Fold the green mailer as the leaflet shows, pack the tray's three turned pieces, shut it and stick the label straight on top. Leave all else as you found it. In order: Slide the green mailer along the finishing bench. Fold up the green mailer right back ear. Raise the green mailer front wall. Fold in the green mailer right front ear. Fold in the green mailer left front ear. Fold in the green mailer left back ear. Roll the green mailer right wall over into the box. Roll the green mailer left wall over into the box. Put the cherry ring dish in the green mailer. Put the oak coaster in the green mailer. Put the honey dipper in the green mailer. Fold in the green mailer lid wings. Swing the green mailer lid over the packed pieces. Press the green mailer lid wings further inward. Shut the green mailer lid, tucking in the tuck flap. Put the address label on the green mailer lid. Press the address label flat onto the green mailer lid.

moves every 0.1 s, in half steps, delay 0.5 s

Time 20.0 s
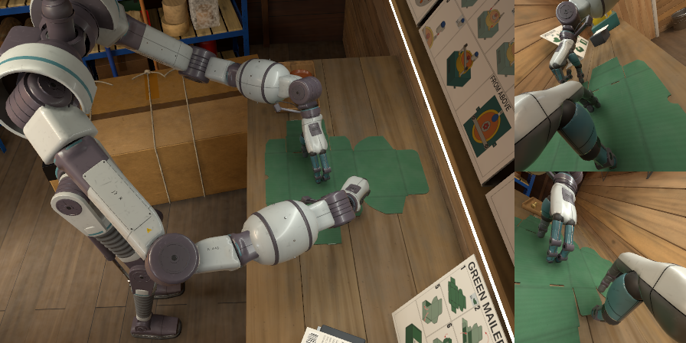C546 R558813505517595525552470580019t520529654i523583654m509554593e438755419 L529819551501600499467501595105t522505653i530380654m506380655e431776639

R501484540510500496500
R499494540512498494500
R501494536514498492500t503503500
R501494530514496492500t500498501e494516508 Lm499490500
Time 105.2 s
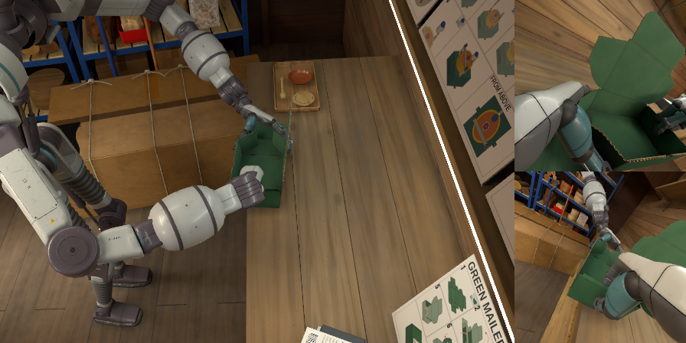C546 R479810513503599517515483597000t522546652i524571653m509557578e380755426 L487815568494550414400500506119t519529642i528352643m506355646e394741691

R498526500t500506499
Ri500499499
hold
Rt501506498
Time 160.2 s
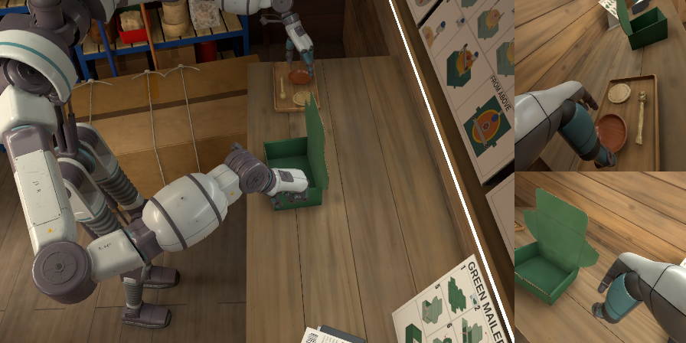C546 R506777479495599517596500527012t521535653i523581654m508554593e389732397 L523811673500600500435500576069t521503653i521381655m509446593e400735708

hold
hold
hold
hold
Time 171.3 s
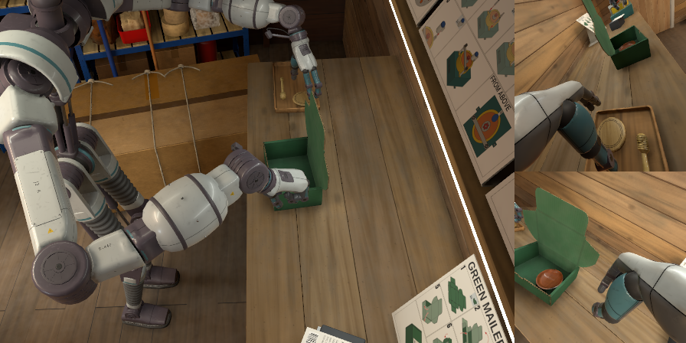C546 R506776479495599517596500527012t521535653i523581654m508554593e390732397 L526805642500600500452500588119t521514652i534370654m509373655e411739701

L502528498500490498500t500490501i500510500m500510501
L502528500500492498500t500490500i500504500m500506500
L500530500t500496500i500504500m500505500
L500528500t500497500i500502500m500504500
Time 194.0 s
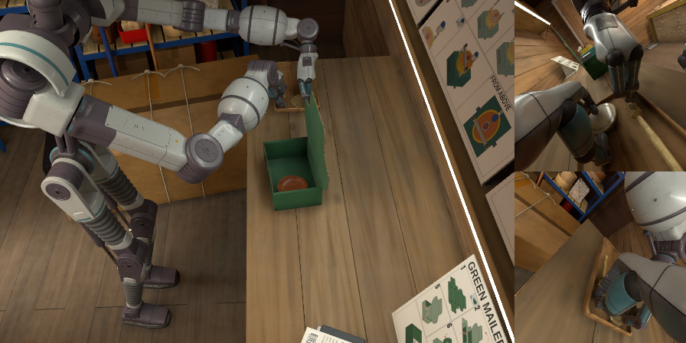C546 R505816635532595498511499599000t521549652i526565654m508555585e445759505 L526821641501598480499520598027t525475633i525409635m508446592e423752683

Rt500502499 L502504500
L502504498
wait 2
L502502498
hold
L502500498t500499499
L502498498
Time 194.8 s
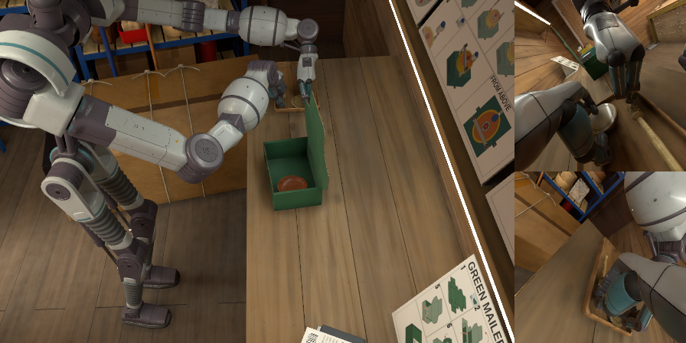C546 R505816635532595498511499599000t521549652i526565654m508555585e446759505 L526821640501598480499520598028t524476634i525409635m508446592e423752683

hold
L502498498
Rt500502499i500502501 L502496496
L502496496
L502496496t499498499
L502496498
L504494498
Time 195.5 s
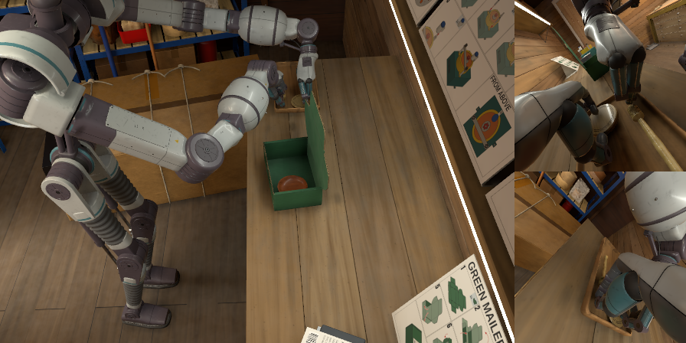C546 R505816635532595498511499599000t521549652i526565654m508555585e446759505 L526820640501598479499521598028t524476633i525409635m508446592e422752684

L504494496
L502492496
L502492496
L502492496t500497499
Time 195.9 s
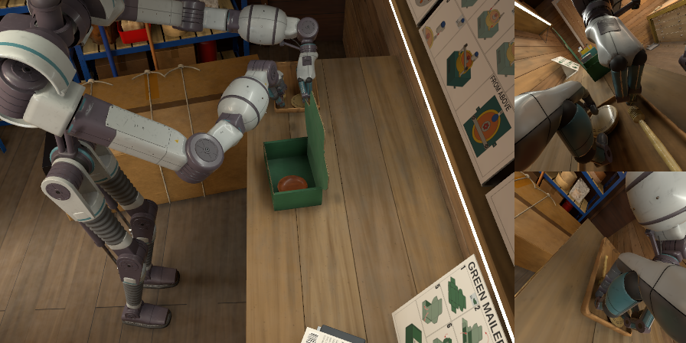C546 R505816635532595498511499599000t521548652i525565654m508555585e446759505 L526819640501598479499521598028t524476633i525409635m508446592e422752684

L502494496
L502492496
L502492496
L502492496
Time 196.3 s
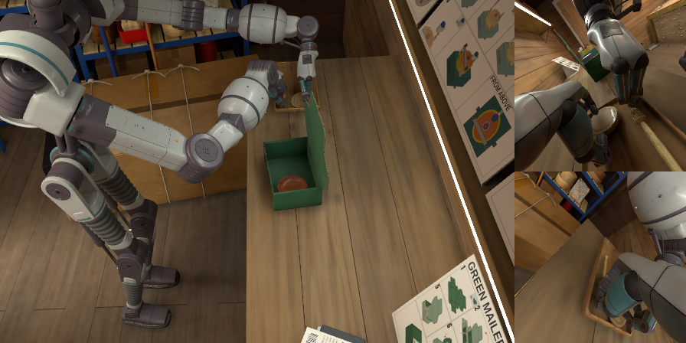C546 R505816635531595498511499599000t521548652i525565654m508555585e446759505 L526817640501598479499521598028t524476633i525409635m508446592e422751685

L502496498t500498499
hold
L502502500
Lt500500499
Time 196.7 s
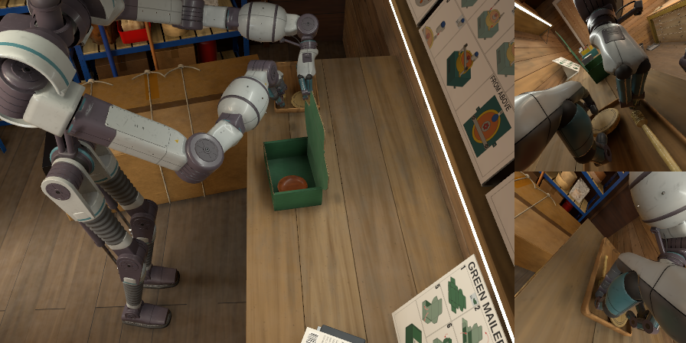C546 R505816635531595498511499599000t521548652i525565654m508555585e446759505 L526815640501598480499520598027t524475633i525409635m508446592e422751685

hold
L502502500t500501500
L502498498
L504494496t500501501
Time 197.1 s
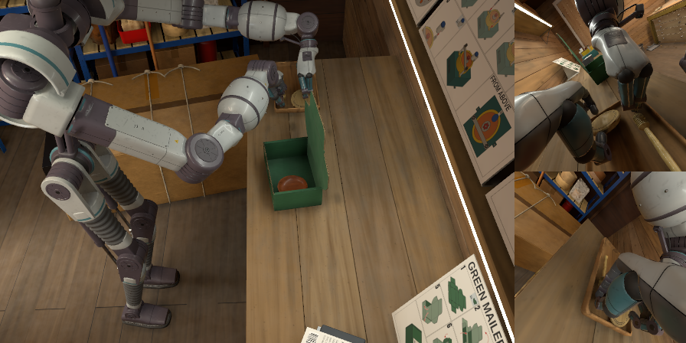C546 R505816635531595498511499599000t521548652i525565654m508555585e445759505 L526814639501598479499521598026t524474633i525409635m508446592e422750685

L503490492
L501490490
L501490490
L501490492
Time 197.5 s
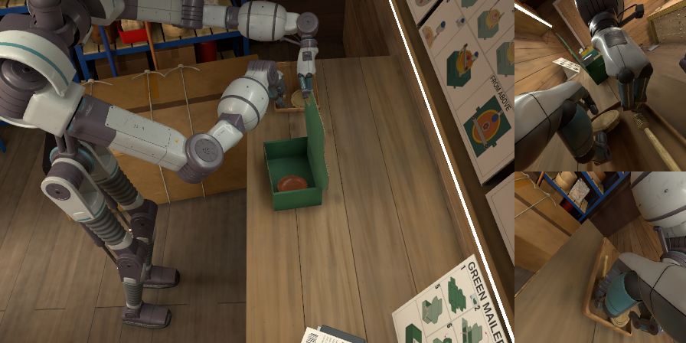C546 R505816635531595498511499599000t521548652i525565654m508555585e446759505 L526814639501598479499521598027t524475632i525409635m508446592e422750686

L503490490t501500501
L503492490
L502496494
hold
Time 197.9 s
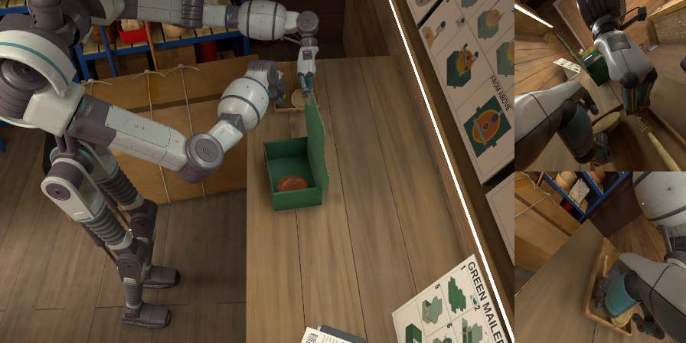C546 R505816635531595498511499599000t521548652i525565654m508555585e446759505 L526811638501598480499520598028t524475633i525409635m508446592e422750686

L502504500t500499500
hold
hold
hold
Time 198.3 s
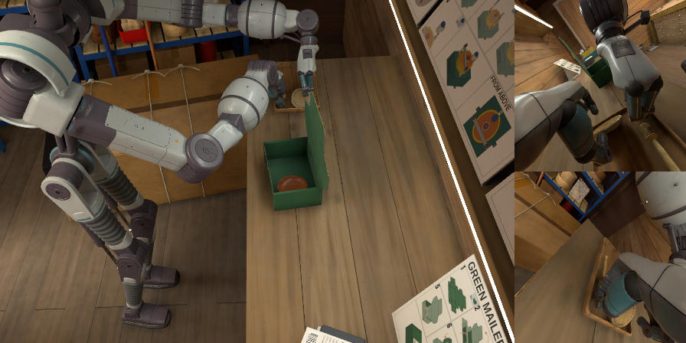C546 R505816635531595498511499599000t521548652i525565654m508555585e446759505 L526809636501598480499520598028t525476634i525409635m508446592e422749686

L502502498
L502498494t500500499
L503494490
L503494486
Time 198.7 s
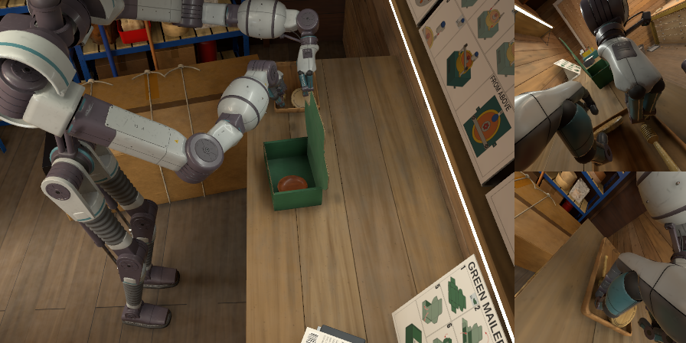C546 R504816635531595498511499599000t521548652i525565654m508555585e446759505 L526808636501598480499520598027t525475634i525409635m508446592e422749686

L503494486
L501494488
L503494488
L503494488t499500501
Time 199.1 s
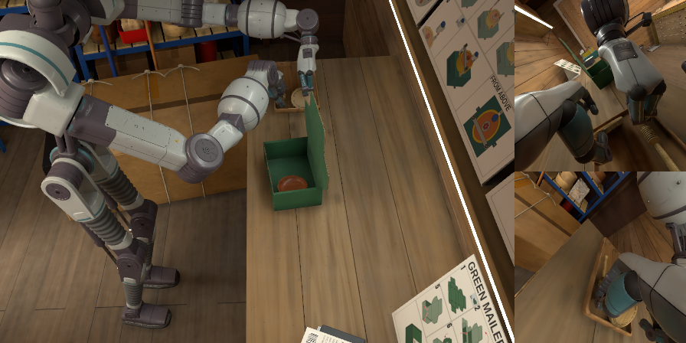C546 R504816635531595498511499599000t521548652i525565654m508555585e446759505 L526808635501598480499520598027t525475633i525409635m508446592e422749686

Ri501501501 L501498488
hold
Ri500501500 L502504500
hold
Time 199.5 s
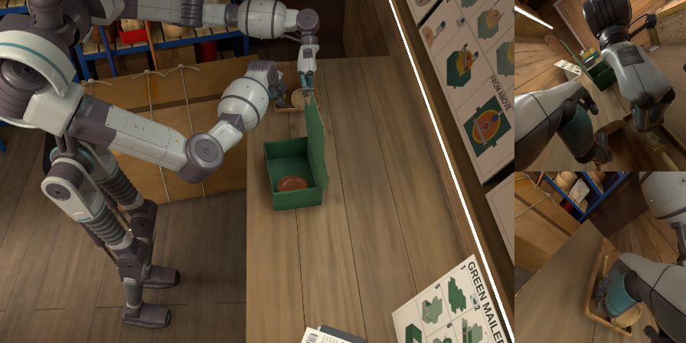C546 R504816635531595498511499599000t521548652i525565654m508555585e446759505 L527806631501598480499520598027t525475633i525409635m508446592e422749686

hold
hold
L502508498502500502500
L502514496506500502500
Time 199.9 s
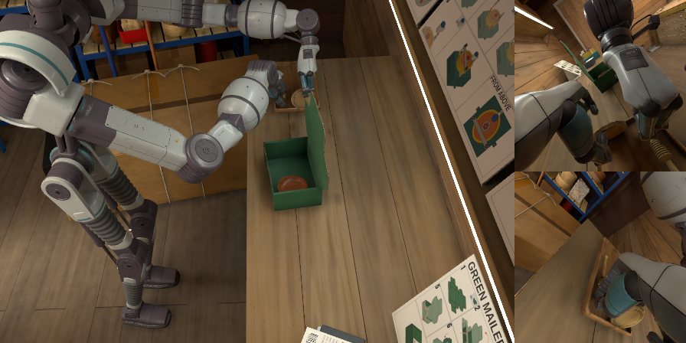C546 R505816635531595498511499599000t521548652i526565654m508555585e446759505 L526805630501598480499520598027t524475634i525409635m508446592e422749686

R500524496 L502520494510500501500
L502520496510500501500
R500526496 L502520496510500501500
L502520496508500499500
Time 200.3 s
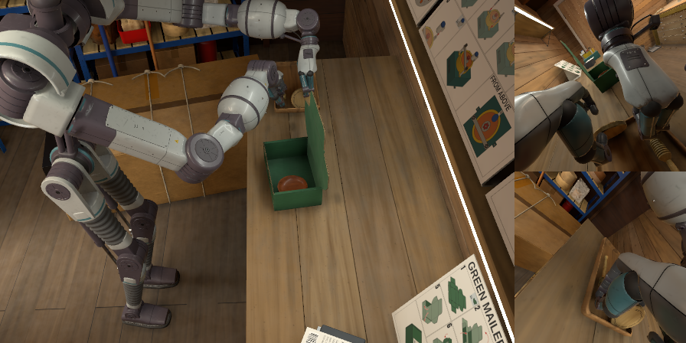C546 R504816635531595498511499599000t520548652i525565654m508555585e446759505 L527805630501598480499520598027t524475634i525409635m508446592e422749686

L502514498506500500500
hold
hold
hold
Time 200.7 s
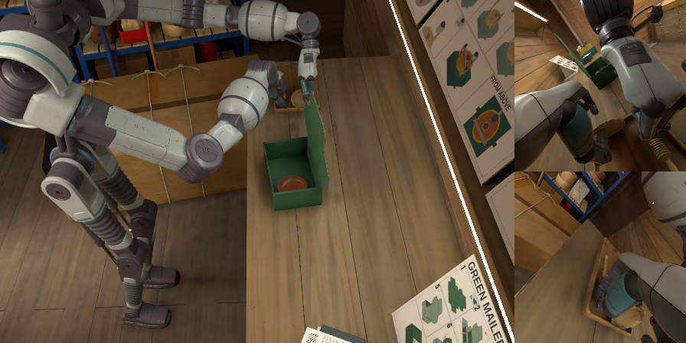C546 R504816635532595498511499599000t520548652i525565654m508555585e445759505 L527809629500599487499513599027t524475634i525409635m508446592e423749685

hold
hold
hold
L502506500
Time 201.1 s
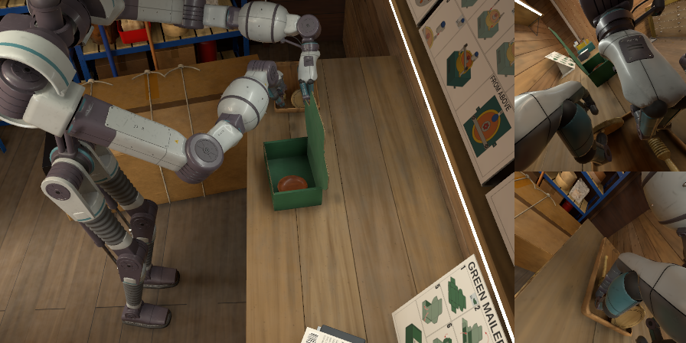C546 R504816635532595498511498599000t520548652i525565654m508555585e445759505 L526810629500599489499511599027t524475634i525409635m508446592e424750685

Rt501503500
hold
L502502502
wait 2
Lt500496500i500504500
Rt501502499i501501501 Lt500494500i501505500
Li501505500
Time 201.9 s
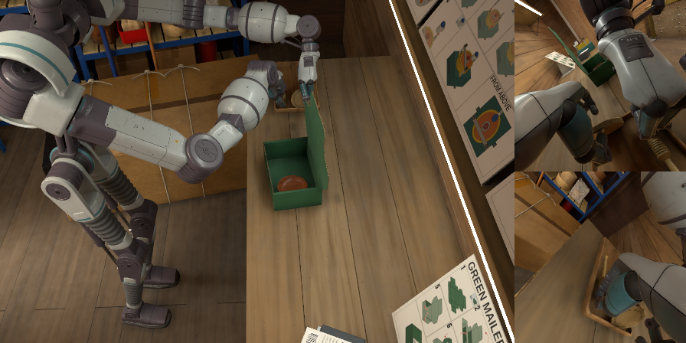C546 R504816635532595498511498599000t521549652i525565654m508555585e445760505 L526810629500599489499511599027t524475634i525409635m508446592e424750685

Li501505500
Lt500498500i500505500
R500526496 Lt500498500i500505500
Lt500497500i500505500
Lt500497499i501505500
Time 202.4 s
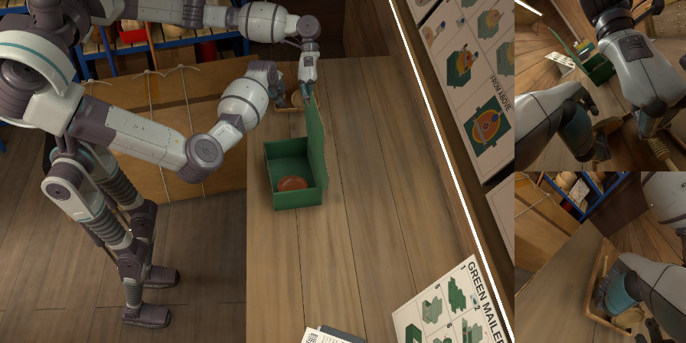C546 R504816635532595498511498599000t521548652i525565654m508555585e445759505 L526810629500599489499511599020t524470634i525414635m508446592e424750685

Lt500496499i501505500
Li501505500
Ri500502500 Lt500502500i500505500
Li500505500
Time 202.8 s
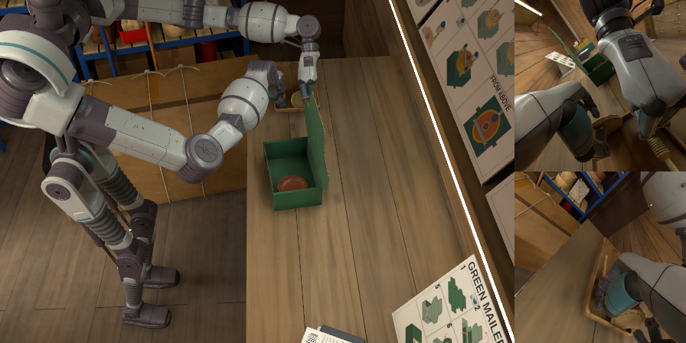C546 R505816635532595498511498599000t521548652i526565654m508555585e445759505 L526811629500599489499511599013t524467634i526421635m508446592e423750685

Rt500502499 Li501505500
Li501505500
Li501505500
Lt500498500i500501500
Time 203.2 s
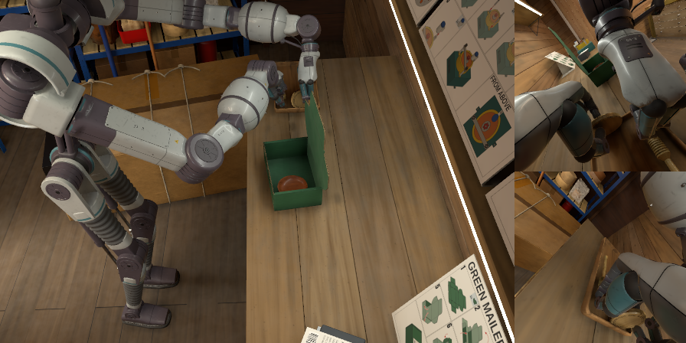C546 R504816635532595498511498599000t521548652i525565654m508555585e445759505 L526810629500599489499511599009t524466633i527427636m508446593e424750685

Lt500495499i500503498m500500498
Lt500497500i500502500m500500501
Lt499500500i499500500m500500501
Lt500498499i500502499m501500500
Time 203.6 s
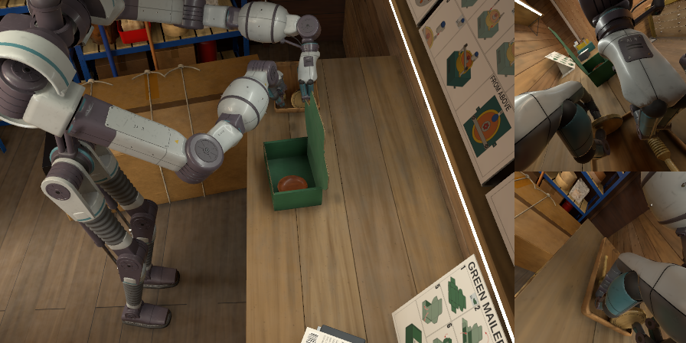C546 R504816635532595498511498599000t521548652i525565654m508555585e445760505 L526810629500599489499511599007t524467633i528433636m508446592e424750685

Lt500494498i501505497m500500496
Lt501492497i502507496
Rt501502500i501501501 Lm500500496
Lt500491497i501509496m500500496
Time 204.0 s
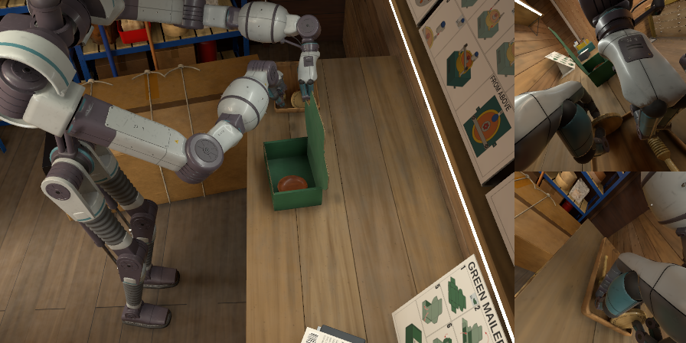C546 R504816635532595498511498599000t521548652i525565654m508555585e445759505 L526810629500599489499511599004t524464633i528434635m508446592e424750685

Lm500500496
Lm500500496
Ri500501500 Lm500500496
R500520498t500503499 L502504504
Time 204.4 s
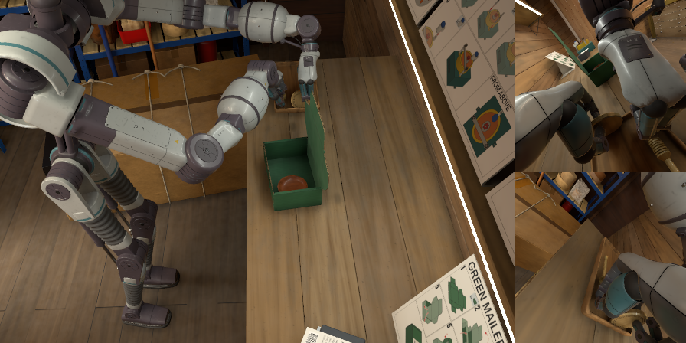C546 R504816635532595498511498599000t521548652i525565654m508555585e445759505 L526810629500599489499511599001t525462632i529435635m509445588e424750685

R500492498 L502494504m500500496
R500458496 L502484502
R491424489t501502500 L502474500
R474406476t502513495i502487495m500500501 L500470498t502493498m500499499
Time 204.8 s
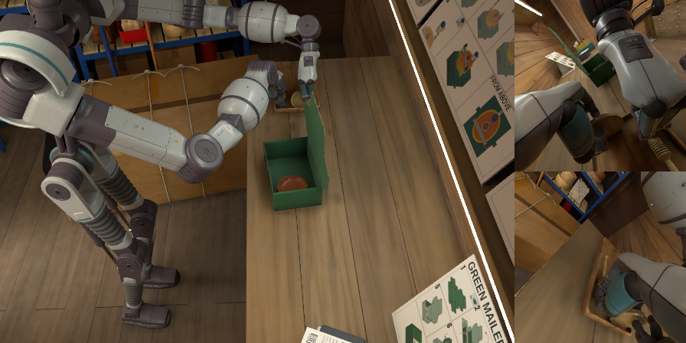C546 R504816635532595498511498599000t521548652i525565654m508555585e445759505 L526810628500599489499511599001t524461633i528435635m509445582e424750685

R455414459t500495501i499503501m500500508 L496476498
R446420446t500497501i500501501e509480435 L496478496
R445428434500504504500 L498476498
R448436424500508506500 L496474498
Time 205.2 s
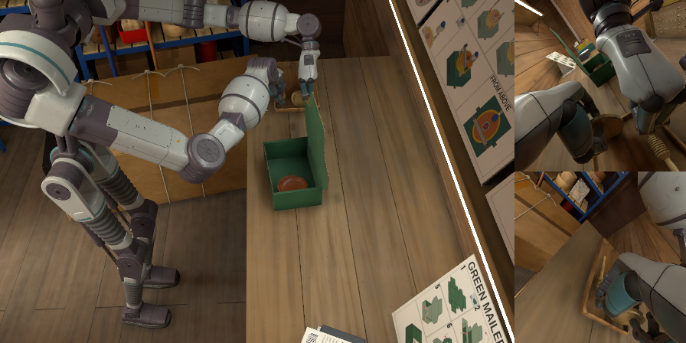C546 R504806633531595497511500599000t521550652i525567654m508555585e448757503 L527806629500599489498511599000t523461632i528435636m509445579e423749686

R455448411501518510500t501501500i500499500 L491458493
R459458403501526514500t501502500i500499500 L483442483498498500500e491480521
R462466394503532516500 L467442466492490501500e470486534
R464470392503532516500t500502500i500498500 L450454451486480499500e447498542
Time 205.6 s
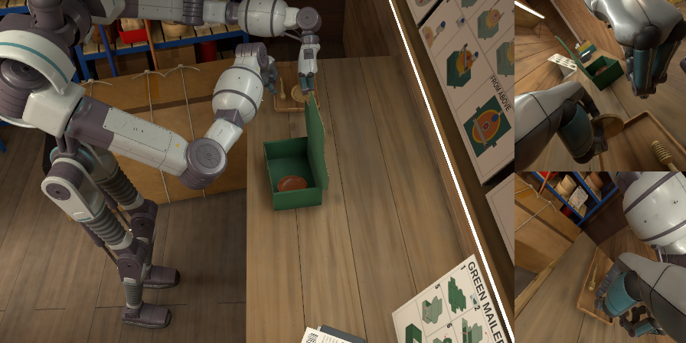C546 R495791623532595497512499599000t521548653i525568655m508555592e449753490 L527801628500599489499511599001t523461633i528435636m509444579e423747687

R466474390503532516500t500503499i500494498 L435470437480470497500e421512550
R470470392501530514500t502517494i503480492m500500497 L430472425473464494500e409512551
R472476390501530516500t503521492i504477490m500499496 L428482415471462494500
R478478387501528514500t502513495i502486495m500500496 L435484406471464494500
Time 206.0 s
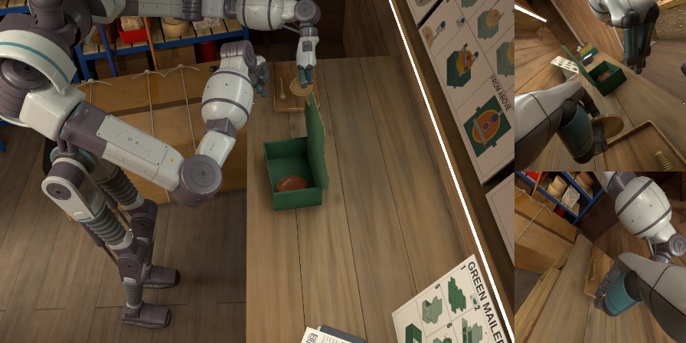C546 R485780602523597494530498595000t521549653i525567655m508555593e446754474 L522790624501599486494514599001t523461633i528435636m509444579e421743691

R487482383503528512500t501505498i501494498m500500496 L452488397473474494500
R495488380503526510500t501499500i501500500m500500496e449484403 L472494390477482494500
R503494379503524508500m500500496 L492502384482490495500
R509494381502522506500m500500496 L504506385484496495500
